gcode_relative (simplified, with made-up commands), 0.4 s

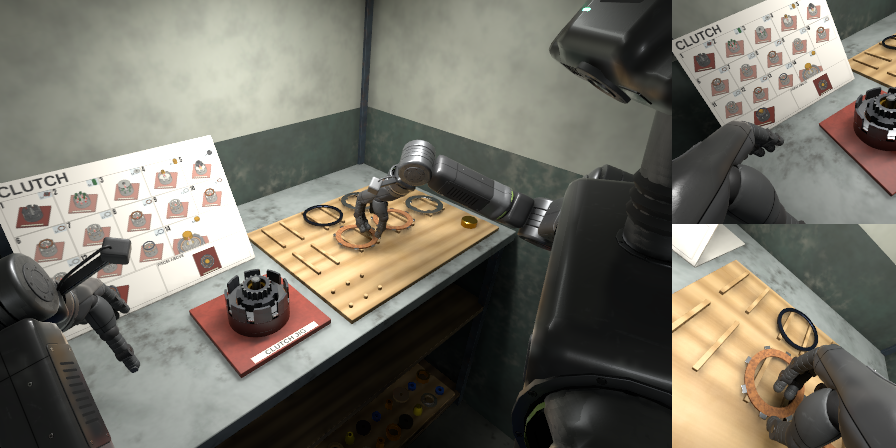R 469 -411 815, -4 2 -100, 94 -33 -5, 26, tips 14 27 124, 24 68 126, 6 67 125, -10 40 66, -22 39 59. L 593 147 901, -17 -30 -94, -87 49 0, 96, tips 15 12 123, 21 -106 124, 4 -106 125, -13 -107 122, -28 -104 102. Base. Camera 132 371 1349, 41 -74 -52, -87 -50 2

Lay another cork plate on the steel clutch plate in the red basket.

T1 G91 G1 X0.2 Y0.3 Z-10.5 A0.0 B0.0 C0.0 S25.6
